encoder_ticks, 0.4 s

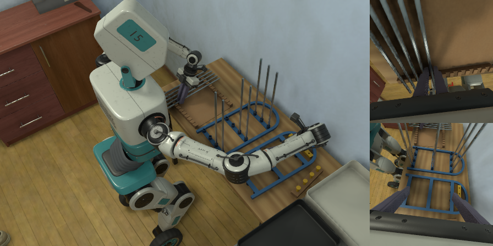R joints 109 68 -107 60 129 -97 -92, 476 -444 958, 2 54 -84, 100 -4 -1, 128. L joints 84 38 -105 96 105 -84 58, 355 174 749, -42 -2 -91, 5 -100 0, 15. Torso joints 287. Base. Camera -246 -1008 2189, 29 56 -78, 84 -54 -8
3294,2821,827,2736,3515,944,996,128,3005,2477,850,3143,3243,1090,2711,15,287,0,0,2048

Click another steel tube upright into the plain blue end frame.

3293,2821,827,2736,3515,944,996,128,2999,2476,848,3140,3238,1095,2709,0,287,0,0,2048
